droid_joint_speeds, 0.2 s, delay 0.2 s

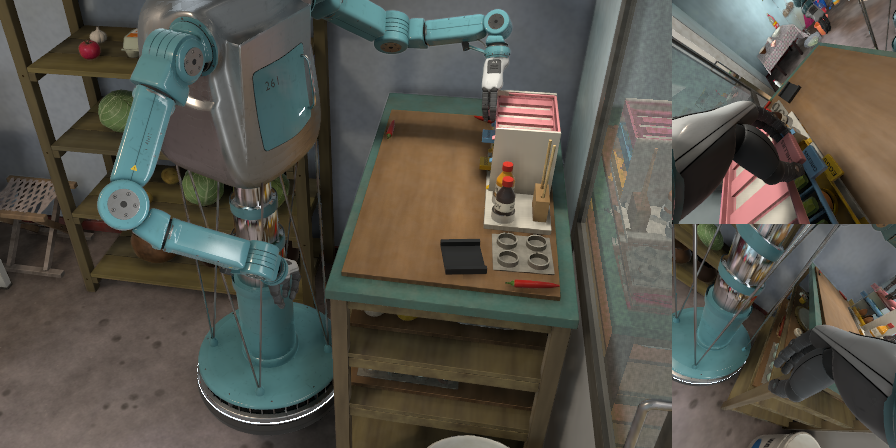R joints 3 50 -40 97 81 -54 -84, 251 -237 774, 0 0 -100, -10 100 0, 19, tips 15 30 124, 24 64 125, 6 64 126. L joints 32 46 -3 69 79 -92 -82, 469 439 986, 9 2 -100, -31 95 -1, 42, tips 16 -18 124, 24 -75 125, 6 -75 125. Torso joints 413. Base. Camera 959 -1175 1836, -42 69 -59, 87 50 -3

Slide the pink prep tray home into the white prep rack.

[0.00, 0.00, 0.00, 0.00, 0.00, 0.00, 0.00, 0.80, 0.000, 0.000, 0.000, 0.000, 0.000, 0.000, 0.000, 0.000, 0.000, 0.00, -0.01, 0.00, -0.01, -0.01, 0.01, 0.04, 0.72, -0.012, 0.039, 0.022, 0.001, -0.024, 0.010, -0.001, -0.019, 0.010, 0.000, 0.000, 0.000, 0.00]
